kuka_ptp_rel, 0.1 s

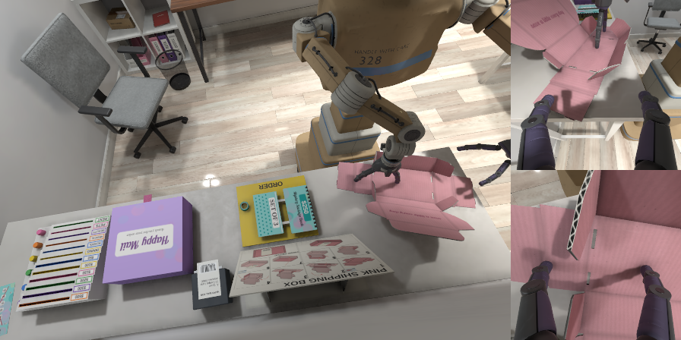R joints 96 -8 -124 67 -60 13 92, 441 -67 815, 7 -2 -100, 24 97 -1, 126, tips 0 -75 146, 0 77 145. L joints 74 37 -90 37 -70 58 92, 463 262 862, 2 -85 -52, -100 -2 0, 126, tips 0 75 146, 0 -73 147. Torso joints 483. Base. Camera 789 -488 1767, -45 -5 -89, 13 98 -12

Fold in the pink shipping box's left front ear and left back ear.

R: PTP_REL {A1 0.34, A2 0.70, A3 -0.87, A4 0.20, A5 0.94, A6 0.51, A7 -3.34}
R: GRIP(120.5)
R: SET_index({index_x 0.0, index_y -1.1, index_z 0.2})
